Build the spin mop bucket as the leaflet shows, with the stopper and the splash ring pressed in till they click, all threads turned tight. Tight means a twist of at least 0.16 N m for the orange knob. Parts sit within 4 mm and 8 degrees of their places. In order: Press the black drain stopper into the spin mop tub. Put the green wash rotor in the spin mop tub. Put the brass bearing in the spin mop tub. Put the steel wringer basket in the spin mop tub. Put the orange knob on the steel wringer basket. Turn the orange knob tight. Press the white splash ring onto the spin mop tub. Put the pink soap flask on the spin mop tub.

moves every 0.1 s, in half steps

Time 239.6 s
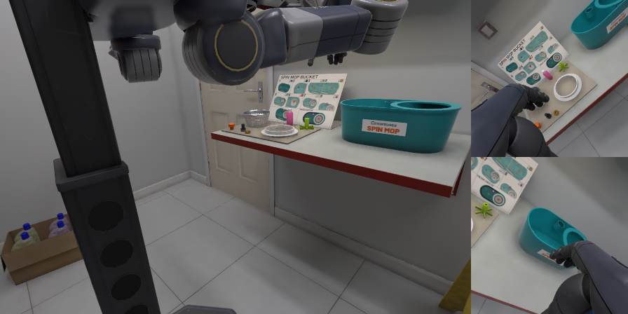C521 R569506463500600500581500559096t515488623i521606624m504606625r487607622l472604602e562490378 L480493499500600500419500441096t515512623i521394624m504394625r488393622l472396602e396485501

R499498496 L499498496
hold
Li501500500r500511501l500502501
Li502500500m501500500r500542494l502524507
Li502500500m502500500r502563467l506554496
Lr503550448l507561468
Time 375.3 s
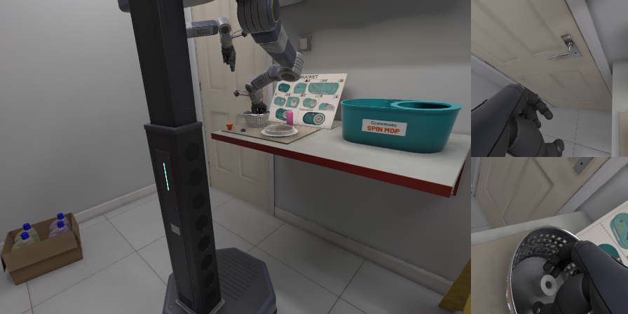C521 R525582599500600500528500596044t515516625i524576626m506574625r490540566l479539560e552509504 L495510626500600500487500401020t515477624i515429625m506457574r490460566l479461560e413462588

Rt500505500i500493500m500495500
Rt500505500i500493500m500495500
Rt500505500i500493500m501495500
Rt500505500i500493500m501495500
R498498498t500505500i500493500m500495500
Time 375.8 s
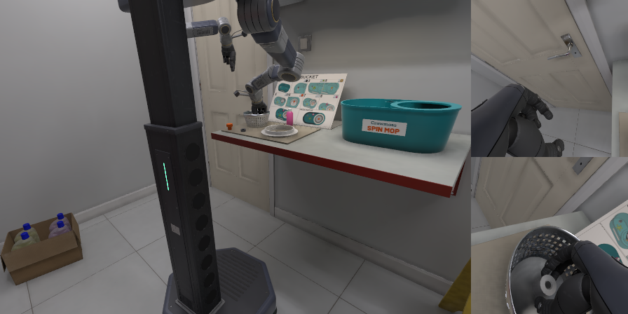C521 R525582599500600500528500596028t515523625i524566626m507566625r490540566l479539560e552509504 L495509626500600500487500401020t515477624i515429625m506457574r490460566l479461560e413462588

Rt500506500i499497500m500495500
Rt500501500i499499499m500497500
Rt501515496i498491497m500494497r500500499l500500499
Rt502527491i498484495m499489494r500500497l501500497
hold
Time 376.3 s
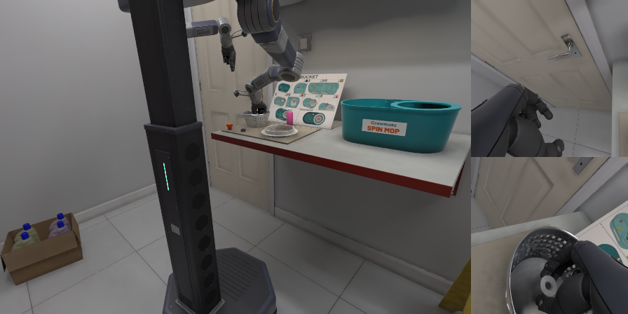C521 R525582599500600500528500596022t515526625i524563626m506562625r490540564l479539558e552509504 L495509626500600500487500401020t515477624i515429625m506457574r490460566l479461560e413462588

Rt503527491i498485495m499488495r500500497l501501497
Rt503526491r500500497l501501497
Ri497485495r500500497
Rr500500497l500500498
R501492496
R503462496t503526491r500501497l500500498
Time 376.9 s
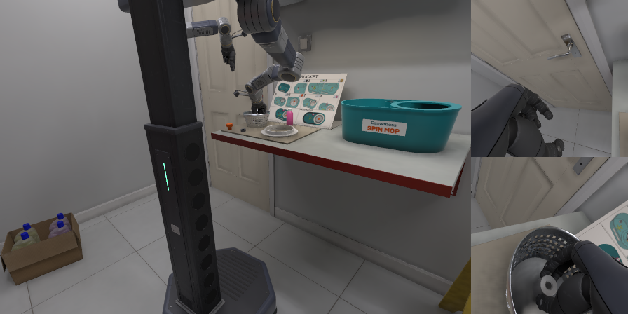C521 R525581598500600500528500596021t515527624i524563626m506563625r490540560l479540554e552509504 L495509626500600500487500401020t515477624i515429625m506457574r490460566l479461560e413462588

R505428495500502500500
R513406486t503529490i497483494m500487494l500501498
R522398477500504500500t503532488i497481493m500485493r499501498e544464489
R538402466500506500500t504535485i497479492m500483492e552464480
R552412454498508500500r499501499l500501499e554472467
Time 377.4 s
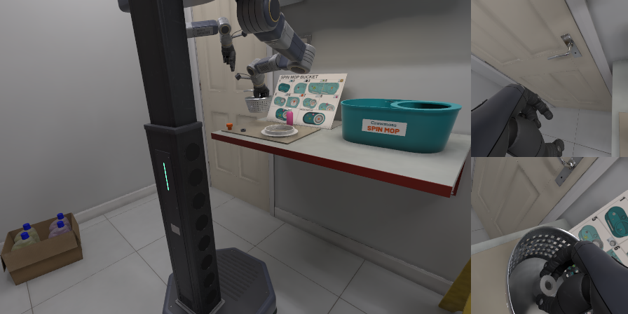C521 R530558595501600501531499595021t515527624i525562626m507562625r490542556l478541552e563502501 L495509626500600500487500401020t515477624i515429625m506457574r490460566l479461560e413462588

R564430444498510502500i495480492r500502499e557482453
R574446437500510502500e556486443
R581464431498512500500e552494432
R583474427498512500500e545500427
R583482427500512500500e540504422
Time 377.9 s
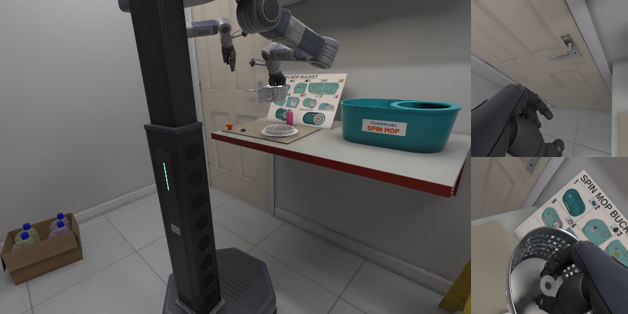C521 R550545578500600500541500591021t515527624i524563626m508563625r490543556l478542551e577500484 L495509626500600500487500401020t515477624i515429625m506457574r490460566l479461560e413462588

R585484427500512500500e533502423
R585484427498512500500e530500420
R583486427498512502500e524498421
R583486429500512500500e518496420
R583486429500512500500e513496421
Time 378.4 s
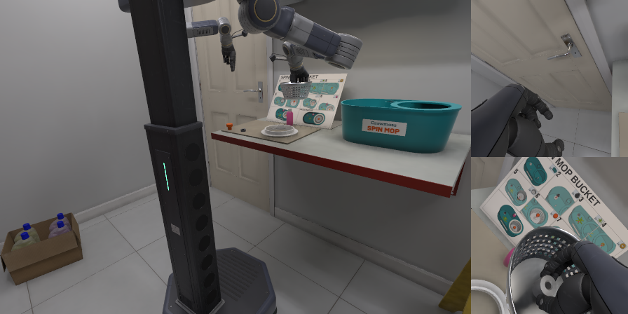C521 R573541559500600500551500586021t515527624i524563626m508563625r490543556l478542551e585500461 L495509625500600500487500401020t515477624i515429625m506457574r490460566l479461560e413462588

R583486429500512500500e507498424
R583484429500514500500e504494428
R583484429500514500500e500490431
R583484429498512500500e497490435
R583484429498512500500e494490440
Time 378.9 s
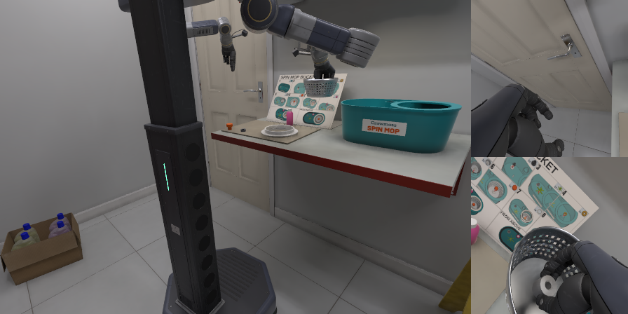C521 R596538539500600500561500579021t515527624i524563626m508563625r490543556l478542551e585498440 L495509625500600500487500401020t515477624i515429625m506457574r490460566l479461560e413462588

R583484429500512500500t506536485e493488444
R583484429500512500500
R581484429500512500500
R581484429500514498500e491490460
R581484429500514498500e492486464
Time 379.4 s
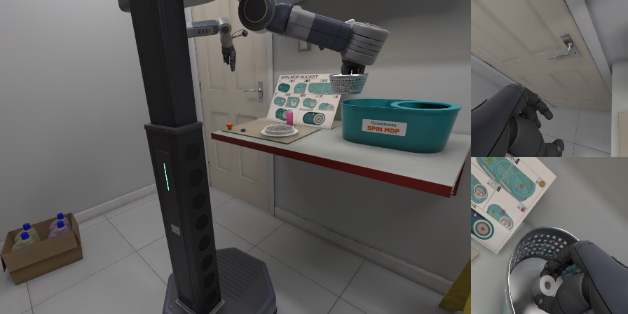C521 R619534520500600500570500571021t516526624i524563626m508562625r490543556l478542551e583496426 L495509625500600500487500401020t515477624i515429625m506457574r490460566l479461560e413462588

R583484429500512500500e493486470
R583484429500512500500e495486479
R583484431500512500500e497486483
R581484431498512498500e500486490
R581484429498514498500e503484494
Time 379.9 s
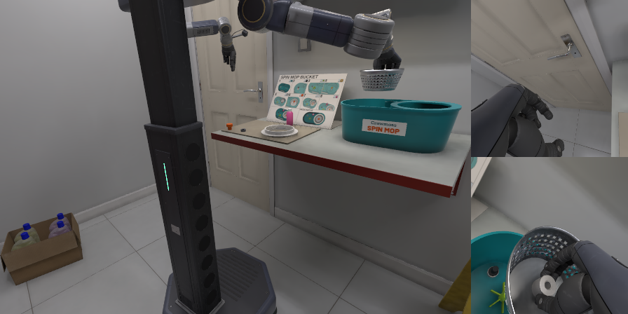C521 R643530501500600500578500563021t517526624i524563626m508562625r490543556l478542551e581492419 L496509625500600500487500401020t515477624i515429625m506457574r490460566l479461560e413462588

R581484429500514500500e504484499
R581484431500512500500t503536485i497480492e508480503
R578490432500512498500
R571512439500514498500
R557536449500514498500
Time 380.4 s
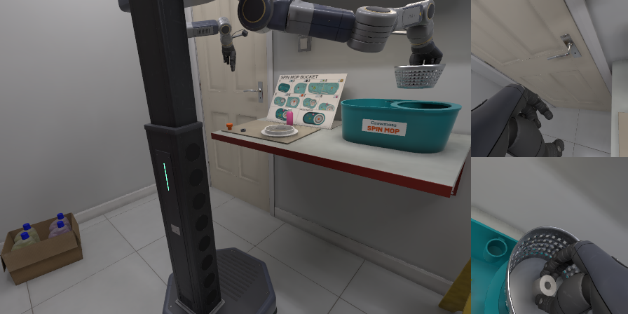C521 R665529483500600500585500553021t516526624i524562626m508562625r490543556l478542551e582489420 L496509625500600500487500401020t515477624i515429625m506457574r490460566l479461560e413462588

R534548469500510498500
R510546488498506500500
R498526498498504500500
R496506501
hold
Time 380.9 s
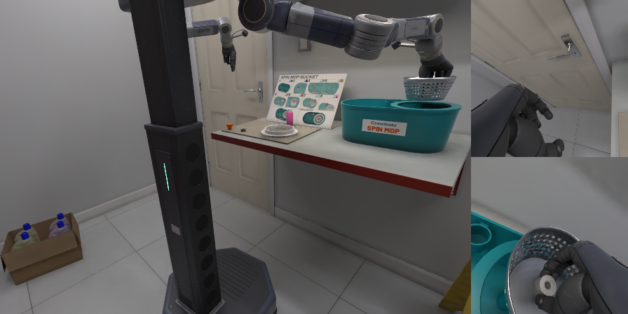C521 R670538479500600499588500548021t516526624i524562626m508562625r490543556l478542551e582493422 L496509625500600500487500401020t515477624i515429625m506457574r490460566l479461560e413462588

hold
hold
Ri497481493
R496496501
R494496501
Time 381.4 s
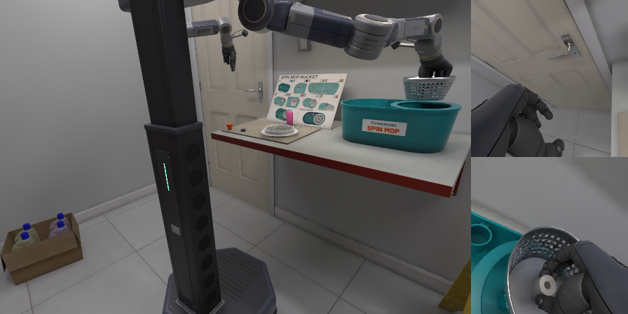C521 R670538479500600499588500548021t516527624i526562626m508562625r490543556l478542551e582493422 L496509625500600500487500401020t515477624i515429625m506457574r490460566l479461560e413462588

hold
hold
hold
R498530500504500499500e497512504
R500564500507498497500e493530507
R500574500e492536513
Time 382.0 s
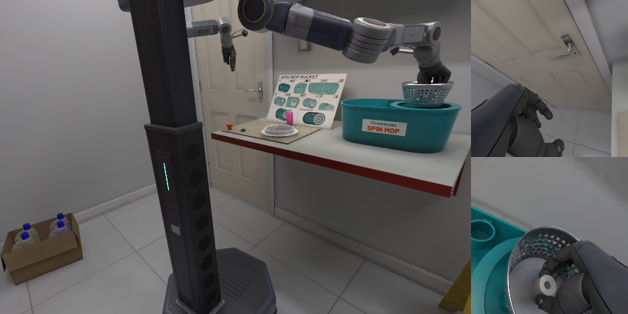C521 R670545479501600502588499548021t516527624i526562626m508562625r490543556l478542551e581496422 L495509625500600500487500401020t515477624i515429625m506457574r490460566l479461560e413462588

R498562500e494528513
R496544499
R496534499
R496538499
R496548501
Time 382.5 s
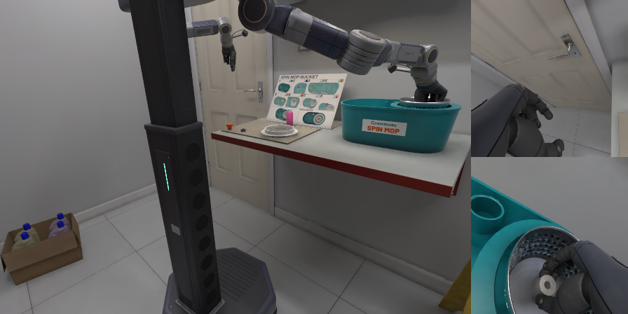C521 R670559479501600502587498548021t516527624i526562626m508562625r490543556l478542551e579502425 L496509625500600500487500401020t515477624i515429625m506457574r490460566l479461560e413462588

R498544500
R498534502
R498516502
hold
hold
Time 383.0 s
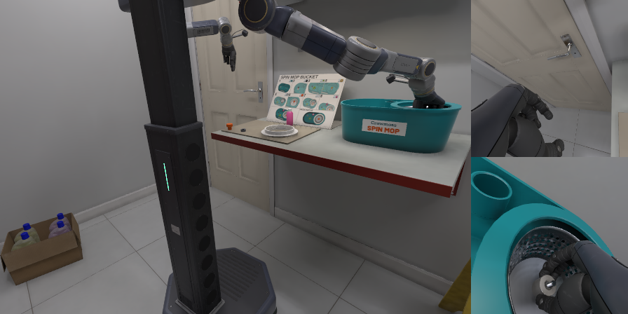C521 R670567479501600502587498548021t515527624i526562626m508562625r490543556l478542551e579505428 L496509625500600500487500401020t515477624i515429625m506457574r490460566l479461560e413462588

Lt500501501i500498501m500500501
Lt499508502i501490502m499499510
Rt506536485 Lt499520502i503480502m498488533
Lt500529499i505476500m498459547
Lt501526497i506480498m500446538
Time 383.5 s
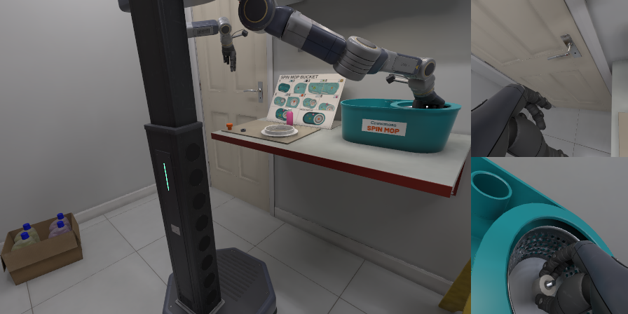C521 R670567479501600502587498548021t516527624i526562626m508562625r490543556l478542551e579505428 L496509625500600500487500401068t515502626i519404627m504432618r490460566l479461560e413462588

Li505486497m502452516
Lm502473502
Lt500502499
hold
hold
hold
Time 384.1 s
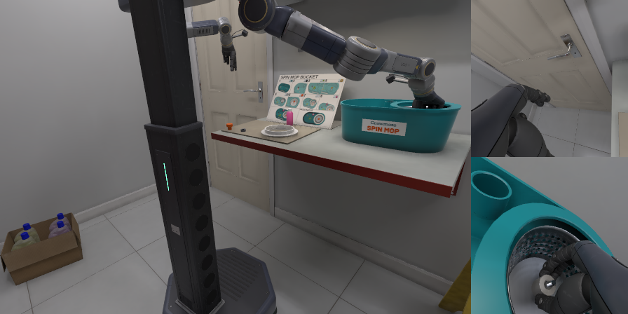C521 R670567479501600502587498548021t517527624i526562626m508562625r490543556l478542551e579505428 L495509625500600500487500401096t515512623i523396625m506394626r490460566l479461560e413462588

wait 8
R496496499t503529489i496485494m498486493
Rt501512497i498494498m499495498
Rt500499500i500501500m500501500
R498490500t500498500i500502500m501502500
R496460499t500497500i500503500m501503500
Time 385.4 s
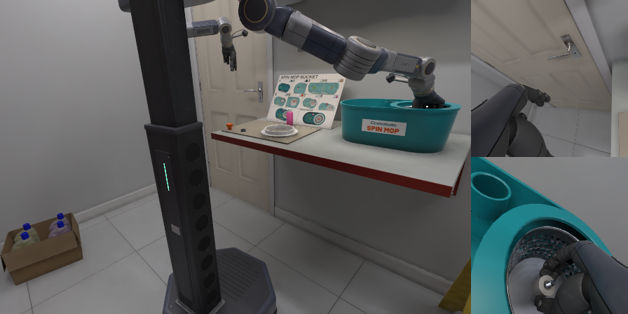C521 R670566479501600502587498548026t517524625i526565626m508565625r490543556l478542551e579505428 L496509625500600500487500401096t515512623i523396625m506394626r490460566l479461560e413462588

R492428501t500497500i500503500m500504500e508470479
R483408507500496500500t500491500i499511500m499511500r500499502l500499501e507462471
R469402515502492500500t499485500i499518500m499517500r500498506l501498505e505466470
R449410526500488500500i498517499m499517500r500498504l500499504
R433424537500484500500m499510500r500499506l500499503
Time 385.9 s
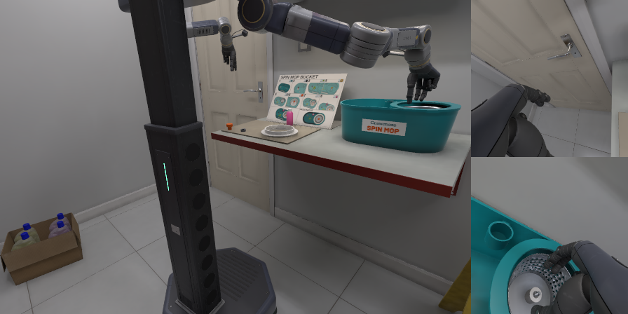C521 R661542484502600502584497554060t516509625i524584626m507584626r490541560l478540555e579498419 L495509625500600500487500401096t515512623i523396625m506394626r490460566l479461560e413462588

R417450547500480502500r500499505l500500502
R408470551500478502500r500499505e489500482
R404490553500476502500r500500502l501500502e490506488
R404500553500476502500r500500501e489512492
R403508555500476500500l500500502e490518498
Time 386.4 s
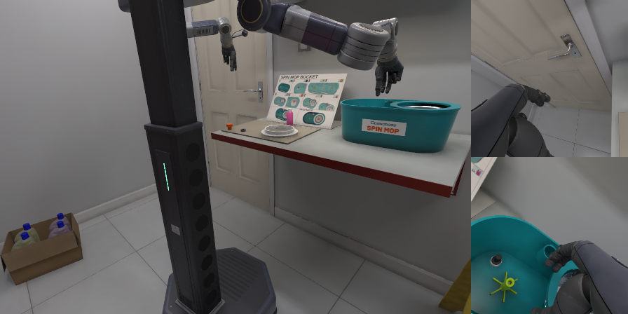C521 R637537498501600502571498571063t515508625i524586625m507585626r490540566l479540557e576499414 L495509625500600500487500401096t515512623i523396625m506394626r490460566l479461560e413462588

R403508555500476500500l500500502e493516503
R403508555500476502500e497516508
R404508553500476502500e500514510
R405508555502476500500e502512514
R406508553500476500500e505512519
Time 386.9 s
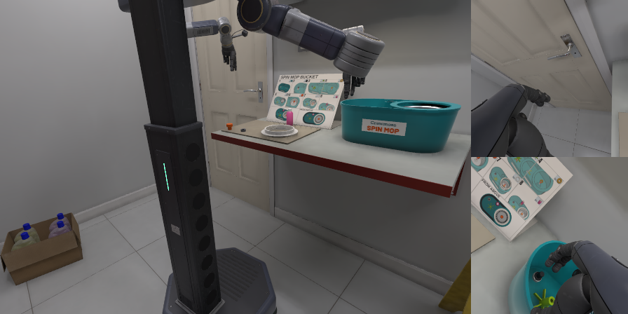C521 R611540513500600502553498585063t516508625i524586625m507585626r490540566l478540559e574503415 L495509625500600500487500401096t515512623i523396625m506394626r490460566l479461560e413462588

R404508553500476500500e508512526
R404508553500476500500e511510530
R404508553500478502500e514510537
R404508553500478502500e515510543
R404508553500476500500e514510549
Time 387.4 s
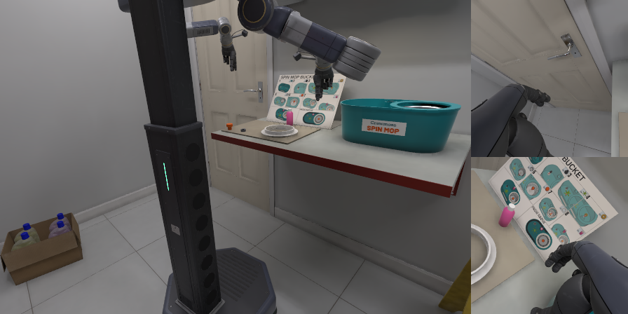C521 R585542528499600501533499594063t516508625i524586625m507585626r490540566l478540559e577506424 L495509625500600500487500401096t515512623i523396625m506394626r490460566l479461560e413462588

R406508553500476500500e515510555
R406508553500476500500e514510561
R404508553500476500500e513508565
R404508553502476500500e512506571
R406508553502476500500e507508576
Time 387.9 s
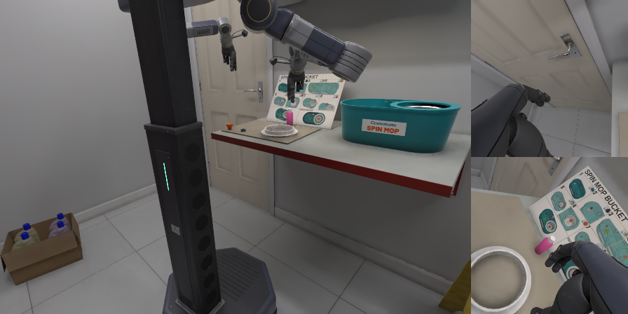C521 R559545543499600501511499599063t516508625i524586625m507585626r490540566l478540559e581508441 L495510625500600500487500401096t515512623i523396625m506394626r490460566l479461560e413462588

R406508553500478500500e502506582
R406508553500478500500e498504585
R404508553500476500500e493502586
R406508551502476500500e487500587
R406508551502476500500e483496588
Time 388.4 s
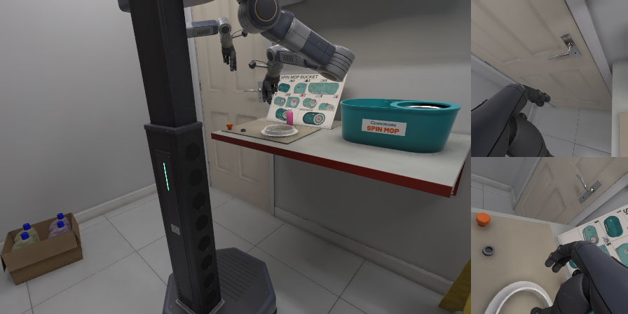C521 R534548558499600501489499599063t516508625i524586625m507585626r490540566l478540559e580509464 L495510625500600500487500401096t515512623i523396625m506394626r490460566l479461560e413462588

R406508551500476500500
R406508553500476500500
R406508553502478500500
R404508551502478500500e458490582
R404506551502476500500e454482581
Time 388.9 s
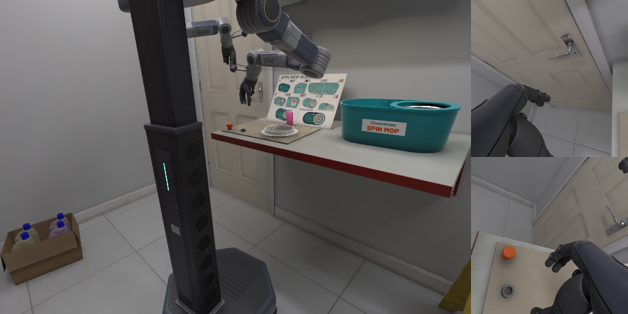C521 R507550573500600500467500594063t516508625i524586625m507585626r490540566l478540559e571507488 L495509626500600500487500401096t515512623i523396625m506394626r490460566l479461560e413462588

R406508551502476500500e446484578
R410514550502476500500e441488571
R424534542502476500500e442498555
R440554532502476500500
R467558517502480500500
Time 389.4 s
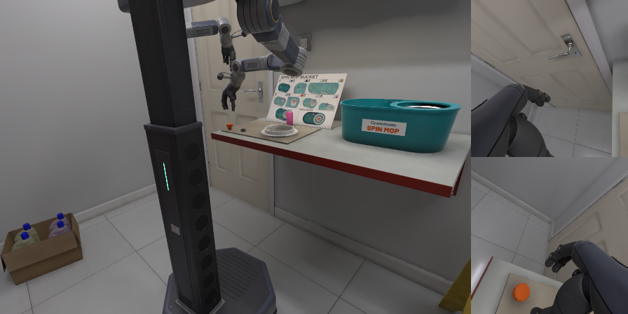C521 R486560585500600500446500584063t516508625i524586625m507585626r490540566l478540559e555505505 L495510626500600500487500401096t515512623i523396625m506394626r490460566l479461560e413462588

R489550504502488500500
R500528498
R503508496500498500500
hold
R501498496
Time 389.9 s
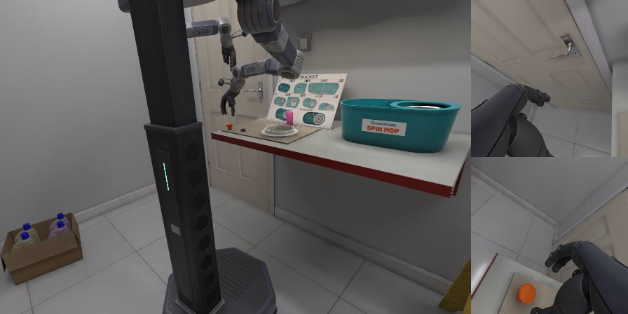C521 R486565586500600500443500582063t516508625i524586625m507585626r490540566l478540559e552507506 L495509625500600500487500401096t515512623i523396625m506394626r490460566l479461560e413462588

hold
hold
hold
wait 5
R501502496i500499500m500499500
R499522492t499505500i500495500m500495500
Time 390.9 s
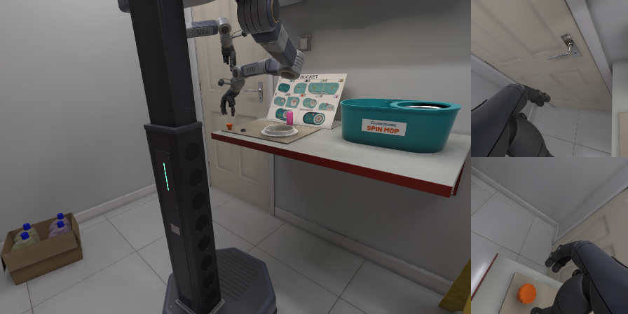C521 R486565586500600500443500582063t516508625i524586625m507585626r490540566l478540559e553508505 L495509626500600500487500401096t515512623i523396625m506394626r490460566l479461560e413462588

R500544490500500502500i500494500
R500552490i500495500m500495500e489518492
R501550494t500504500i500495500m500495500e489514496
R499542496t500504500i500495500m500494500
R499532496t500504500i500495500m500494500
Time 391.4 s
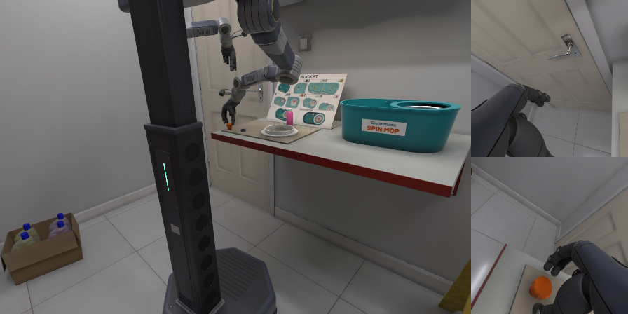C521 R486578584499600500443500582048t515514625i524577625m507577626r490540566l478540559e550512504 L495510626500600500487500401096t515512623i523396625m506394626r490460566l479461560e413462588

R500516498t500504500i500495500m500494500
Rt500504500i500495500m500494500
Rt500504500i500495500m500494500
Rt500505500i500495500m500494500
Rt500505500i500495500m500494500
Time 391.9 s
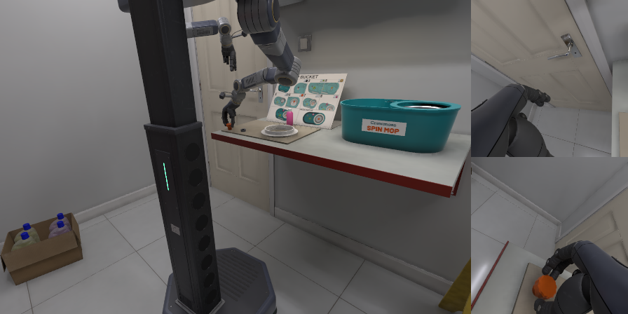C521 R486580584499600500443500582033t515520625i524569625m507567626r490540566l478540559e549513503 L495509626500600500487500401096t515512623i523396625m506394626r490460566l479461560e413462588

R501498496t500505500i500495500m500494500
Rt500500499i500495500m500499499
Ri500495500
Rt500506499i500499500m500496499
Rt501512498i499499499m499494498r500500498l500500499
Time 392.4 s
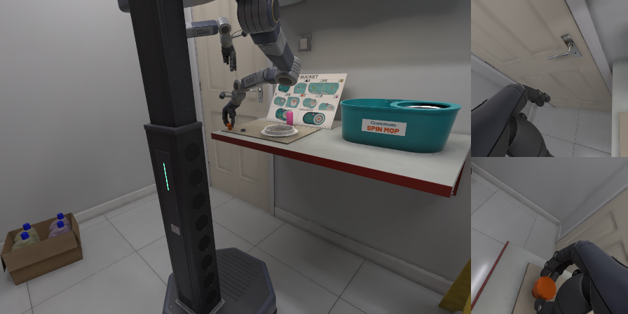C521 R486580584499600500443500582029t515520624i524564626m507565625r490540566l478540559e549513503 L495509626500600500487500401096t515512623i523396625m506394626r490460566l479461560e413462588

Rt501515498i499497499m499493498r500500497l501500497
Rt501513498
Ri499495499r500500497l501501498
Rm500492498r500500497l500500498
Rm500492497l500500498
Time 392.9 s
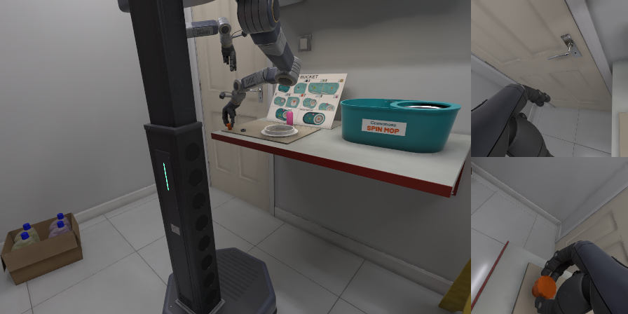C521 R486580584499600500443500582027t515523624i523565626m506565626r490540562l479540556e549513503 L495509626500600500487500401096t515512623i523396625m506394626r490460566l479461560e413462588

Rr500500497l500500498
Rt500513497l500501498
R503500494r500501497l500501498
Rt500514497i500495498l500501498
Rl500501498
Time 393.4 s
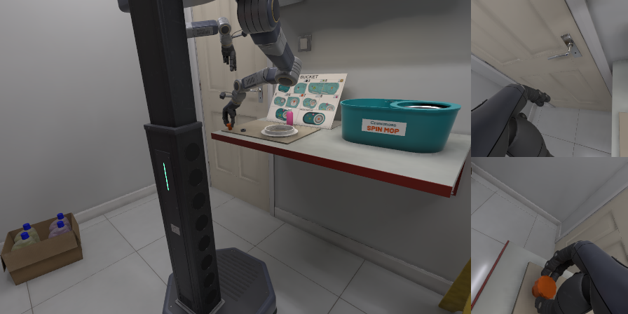C521 R486580584499600500443500582027t515523624i524565625m506564626r490541557l478541552e550513503 L495509626500600500487500401096t515512623i523396625m506394626r490460566l479461560e413462588

Rm500492497r499501499
hold
Rt501515497i499494499r500501499
hold
Rm500491497r500501499
R500494498i499494498
R500476498t501516496
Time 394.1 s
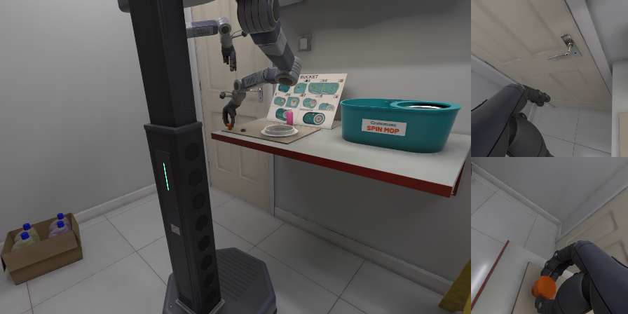C521 R486579584499600500443500582027t515523624i524564625m507564626r490542556l478542551e550513503 L495509626500600500487500401096t515512623i523396625m506394626r490460566l479461560e413462588

R500454498m499491496
R501444496
R499444496e515476509
R499454496
R501468496
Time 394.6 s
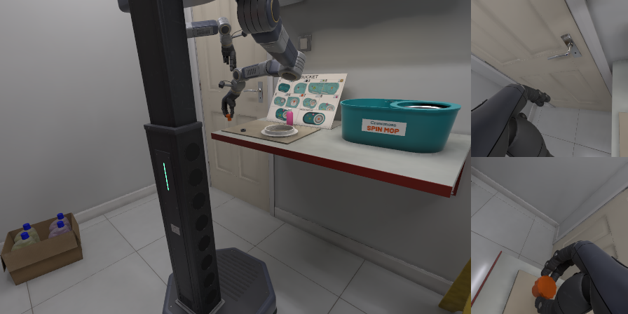C521 R486566584499600500443500582027t515523624i524565625m506564625r490542556l478542551e553509504 L495509625500600500487500401096t515512623i523396625m506394626r490460566l479461560e413462588

R500482498
hold
hold
hold
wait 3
B501497499
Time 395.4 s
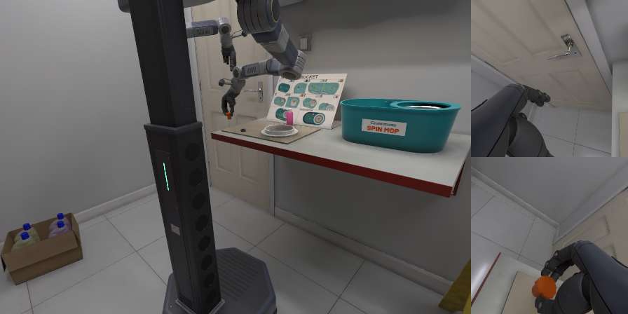C521 R486565584499600500443500582027t515523624i524565625m506564625r490542556l478542551e554508504 L495509626500600500487500401096t515512623i523396625m506394626r490460566l479461560e413462588

B505489497
B511478494
B517466491
Rt500516497m500490496r500501500 B522456487
B525449485
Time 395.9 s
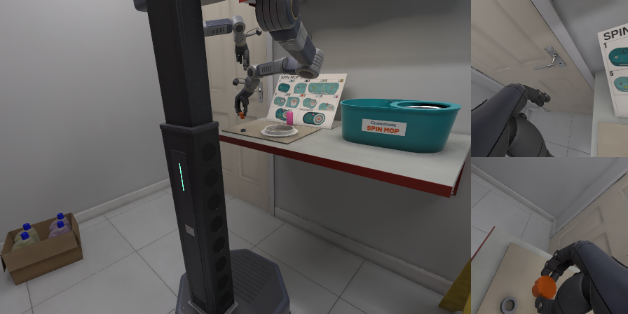C521 R508565579500600500446500584027t515523624i524564625m506564625r490543556l478542551e570508498 L519510620500600500483500401096t515512623i523396625m506394626r490460566l479461560e432462587

B526446484
B527444484
B526445485
B525449486
B522456487
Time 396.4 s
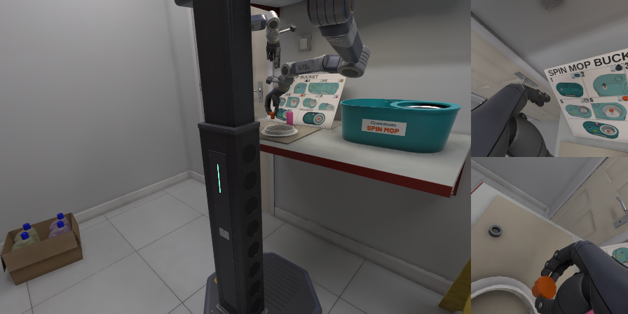C521 R546565568499600500451500587027t515523625i524564625m506564625r490543556l478542551e603508484 L559509609500600500478500403096t515512623i523396625m506394626r490460566l479461560e470462580

B518464489
B512474493
B507486496
hold
hold
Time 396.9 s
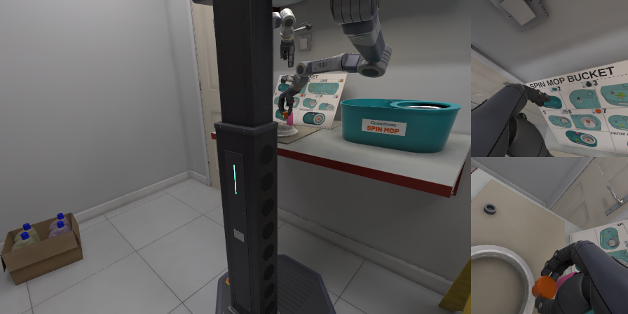C521 R559565564499600500452499588027t515523625i524564625m506564625r490543556l478542551e617508478 L572509604500600501476500403096t515512623i523396625m506394626r490460566l479461560e486462577

hold
hold
hold
hold
hold
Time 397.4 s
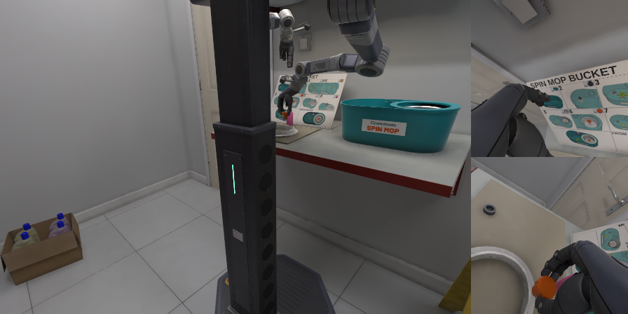C521 R559565564499600500452500588027t515523625i524564625m506564625r490543556l478542551e617508478 L572509604500600500476500403096t515512623i523396625m506394626r490460566l479461560e486462577

hold
hold
hold
hold
hold
